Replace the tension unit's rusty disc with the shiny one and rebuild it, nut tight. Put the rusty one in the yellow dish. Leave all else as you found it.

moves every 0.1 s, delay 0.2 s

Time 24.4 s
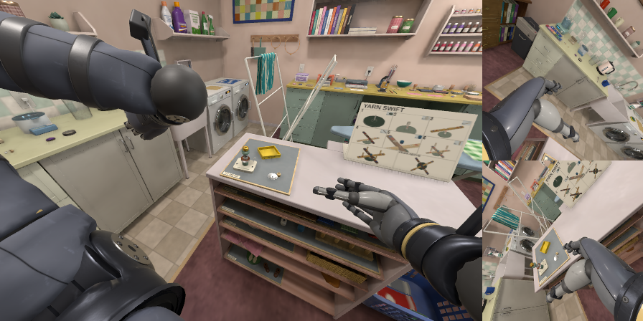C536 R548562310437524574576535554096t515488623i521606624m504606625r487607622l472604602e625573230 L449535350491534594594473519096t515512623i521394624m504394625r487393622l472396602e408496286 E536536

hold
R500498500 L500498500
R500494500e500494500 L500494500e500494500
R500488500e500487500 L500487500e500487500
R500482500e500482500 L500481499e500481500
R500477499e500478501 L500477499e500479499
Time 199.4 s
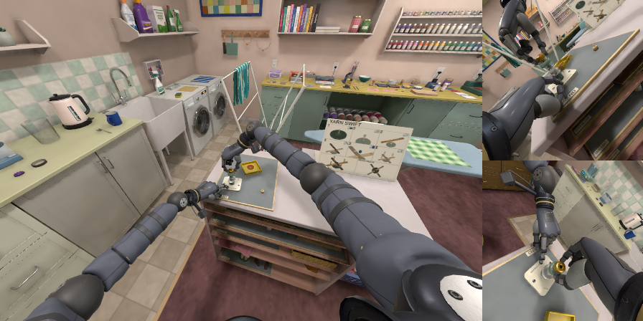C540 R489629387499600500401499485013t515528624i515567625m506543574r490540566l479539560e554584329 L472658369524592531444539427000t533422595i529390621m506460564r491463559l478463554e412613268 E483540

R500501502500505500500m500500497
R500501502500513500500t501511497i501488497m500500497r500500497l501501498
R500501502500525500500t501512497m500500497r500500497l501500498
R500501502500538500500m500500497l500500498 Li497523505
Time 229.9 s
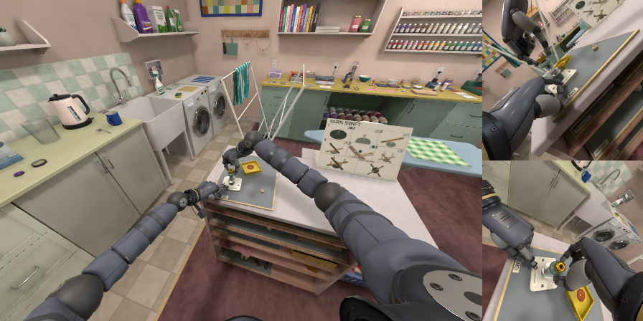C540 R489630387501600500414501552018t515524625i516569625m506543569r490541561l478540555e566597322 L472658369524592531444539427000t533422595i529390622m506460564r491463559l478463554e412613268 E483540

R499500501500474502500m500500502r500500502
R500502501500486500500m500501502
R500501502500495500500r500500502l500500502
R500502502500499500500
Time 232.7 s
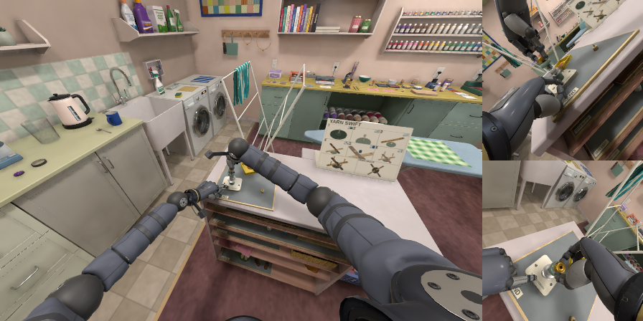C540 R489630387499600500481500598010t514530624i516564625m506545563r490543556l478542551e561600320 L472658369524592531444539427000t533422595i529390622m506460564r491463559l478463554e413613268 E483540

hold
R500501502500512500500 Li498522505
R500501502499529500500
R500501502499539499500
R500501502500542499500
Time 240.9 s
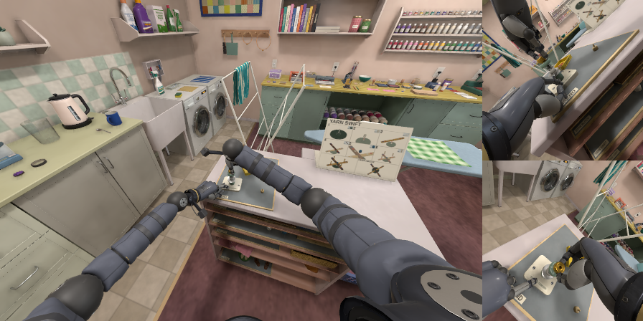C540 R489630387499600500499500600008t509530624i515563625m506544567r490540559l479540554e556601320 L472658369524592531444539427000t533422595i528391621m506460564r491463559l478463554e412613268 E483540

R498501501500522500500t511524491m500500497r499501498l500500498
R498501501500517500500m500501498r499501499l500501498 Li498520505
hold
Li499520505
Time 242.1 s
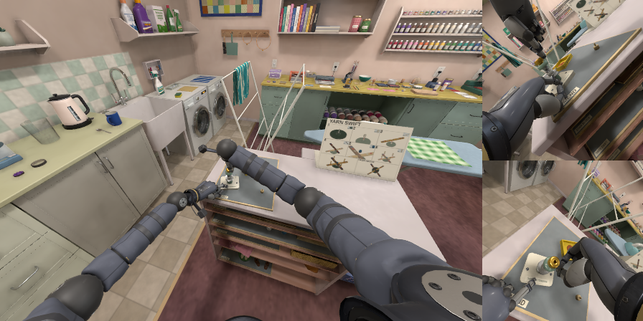C540 R490630387500600500522500598000t517542620i517552622m506545563r490543556l478542551e551601320 L471658370524592531444539427000t533422595i527389621m506460564r491463559l478463554e412613267 E483540

hold
R496501501500497500500t501511495i501487494
R492501500500488501500t499501498i496495497m500499503r500499502l500499501 Li503522504
R491500499500483501500t499489502i495506501m500498507r500499504l501498505
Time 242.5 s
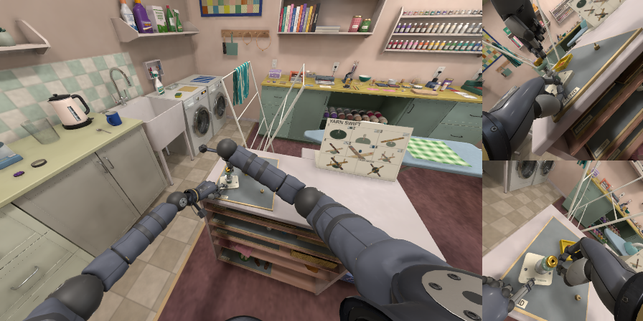C540 R491630387500600500522500598000t517544620i524552623m506545563r490543556l478542551e551601320 L471658370524592531445539426000t533422595i527390621m506460564r491463559l478463554e412613267 E483540

R495500500500488500500t499475503i497523503m500500507r500498509l501497507
Ri498525503m500500505l501498507 Li502523505
Ri497524502r500499505 Li503522505
Rt500495501i499509500m500500504r500500502
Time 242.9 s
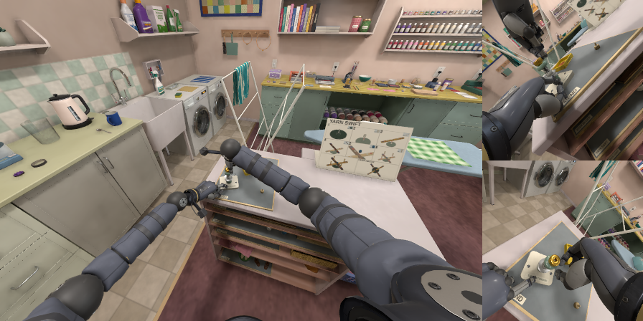C540 R489630387500600500505500600011t515529623i516565625m506544570r490541562l479539556e554601320 L471658370524592531445539426000t533422595i528390621m506460564r491463559l478463554e412613267 E483540

Ri500499500l500500501
R502498501i501495500r500500501 L502514495i501524506
R502489501 L502513496
R502480500501499501500 L502511497i501525506
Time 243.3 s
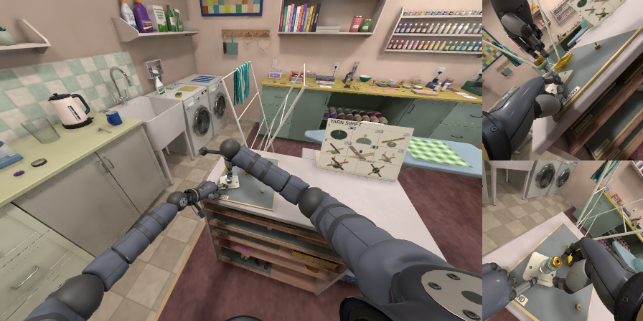C540 R489630387500600500505500600027t514519624i515578626m506544574r490541565l479539559e555601320 L472658370524592531445539426000t533422595i529390620m506460564r491463559l478463554e413613267 E483540

R506475496503495501500i500499500 L503509497i501523505
R512475493506491502500t501501500i500499500 L504508498i501522505
R515482491509488503500 L504506499
R515489489510487503500 L504504499i501518504
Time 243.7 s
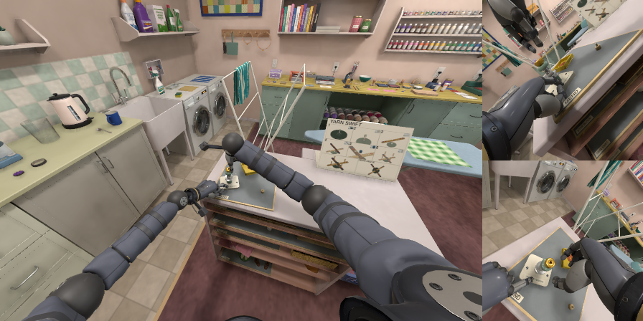C540 R491621385499600504500496600025t514519624i516575626m506544574r490541566l479539560e558599321 L472657370524592530445539426000t533422595i529393622m506460564r491463559l478463554e413613268 E483540

R515492489509486503500 L504503499i501517503
R515492489509486503500e539501488 L504502500i502512502
R516493489510487503500e540499486 L503501500i502509501
R516493488510487503500 L502498499i501506501
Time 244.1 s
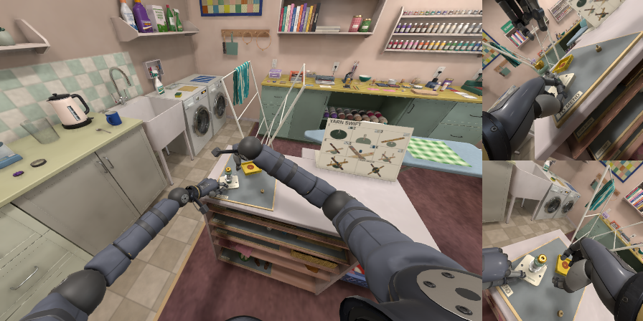C540 R497615381492598517480482596024t515520624i516574626m506544574r490541566l479539560e572601317 L473655371523593529444537426000t533422595i529401625m506460564r491463559l478463554e413612269 E483540

R516492488509487503500 L499492494i501504501
R516492488509487503500 L491485488i502499500
R516492488510486503500 L480479480i500491498
R514492489510487503500 L471477474i498486496
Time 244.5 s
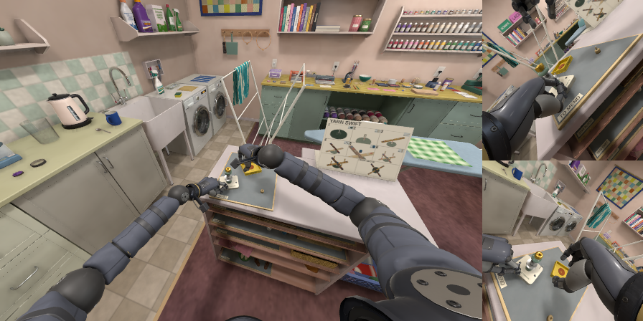C540 R503612376484594529463467587024t515520624i516574626m506544574r490541566l479539560e588600310 L473653369521594527443535426000t533422595i530407626m506460564r491463559l478463554e412611269 E483540

R512493490508489502500 L464479475i498487496
R509496493506492502500 L459482479
R505499497 L457484481
L457484482
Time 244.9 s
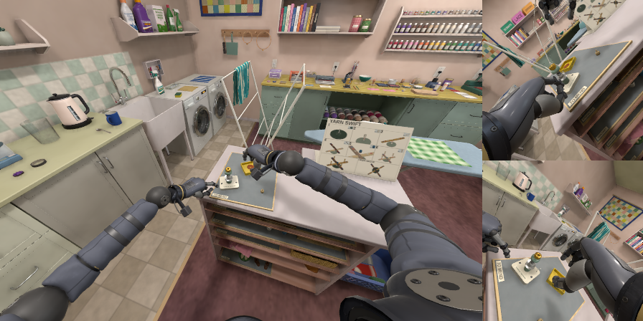C540 R509608372474589538450454574024t515520624i516574626m506544574r490541566l479539560e603596303 L460644360521594527443534426000t533422595i529393622m506460564r491463559l478463554e400609261 E483540

L457484482
L460485483i499499500
L469489486
L479492491
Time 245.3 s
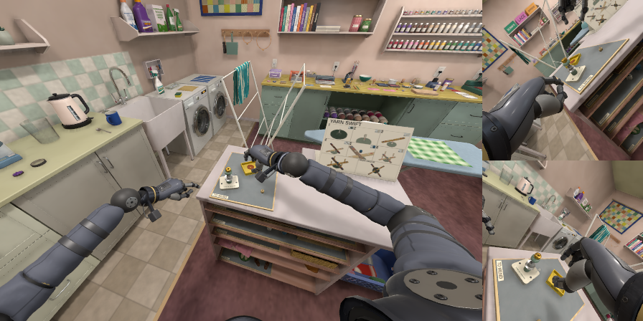C540 R510608372473588538450453572024t515520624i516574626m506544574r490541566l479539560e606595300 L441637351521594527443534426000t533422595i529391621m506460564r491463559l478463554e387604250 E483540

L490496496
L497499499
hold
hold
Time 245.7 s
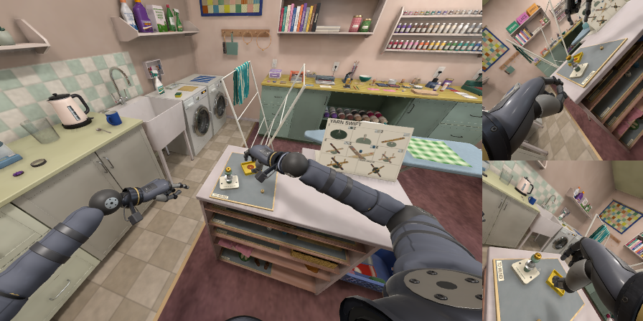C540 R509608372473588538450453572024t515520624i516574626m506544574r490541566l479539560e606595301 L433634348521594527442534426000t533422595i528390621m506460564r491463559l478463554e381601244 E483540

hold
hold
R500499499
R501499498
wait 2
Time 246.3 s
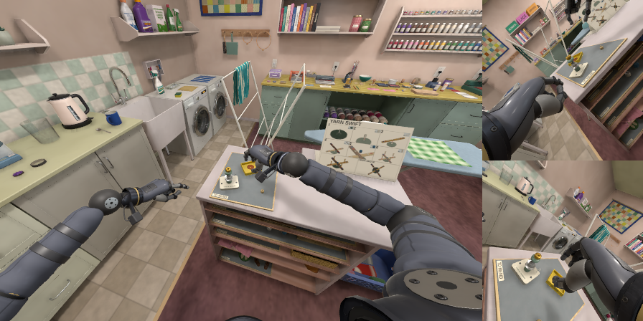C540 R509608371473588538450453572024t515520624i516574626m506544574r490541566l479539560e606595300 L433634348521594527442534426000t533422595i528390621m506460564r491463559l478463554e381601244 E483540

R500499500
hold
hold
hold
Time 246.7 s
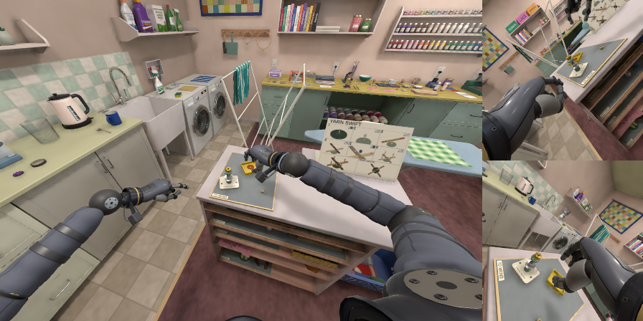C540 R510608371473588538450453572024t515520624i516574626m506544574r490541566l479539560e606595300 L433634348521594527442534426000t533422595i528390621m506460564r491463559l478463554e381601244 E483540

hold
hold
hold
hold
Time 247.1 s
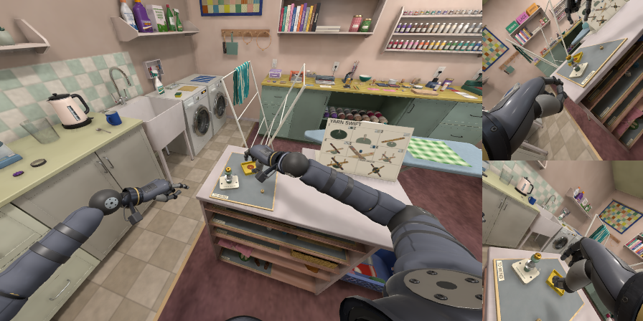C540 R510608371473588538450453572024t515520624i516574626m506544574r490541566l479539560e606595300 L433634348521594527442534426000t533422595i528390621m506460564r491463559l478463554e381601244 E483540

done
